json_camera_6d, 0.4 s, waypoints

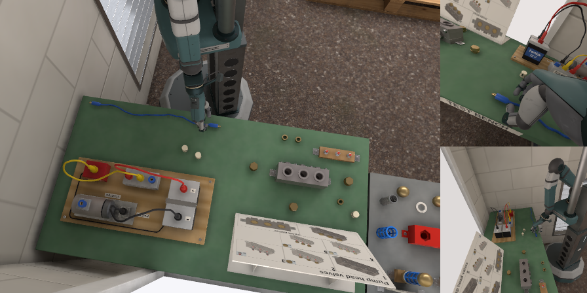R -45 -92 1235, 31 36 88, -25 93 -29, 13, tips 17 27 107, 17 67 108, 6 43 75. Base. Camera 1174, 1 -30 -96
{"arm": {"position": [-0.045, -0.092, 1.235], "rotation": [0.918, 0.125, -0.377, -0.245, 0.925, -0.289], "gripper": 0.013, "thumb": [0.017, 0.027, 0.107], "index": [0.017, 0.067, 0.108], "middle": [0.006, 0.043, 0.075]}, "base": [0.000, 0.000, 0.000]}

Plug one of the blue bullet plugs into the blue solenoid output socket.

{"arm": {"position": [-0.024, -0.077, 1.249], "rotation": [0.928, 0.083, -0.363, -0.198, 0.936, -0.292], "gripper": 0.013, "thumb": [0.017, 0.027, 0.107], "index": [0.017, 0.067, 0.108], "middle": [0.006, 0.043, 0.075]}, "base": [0.000, 0.000, 0.000]}
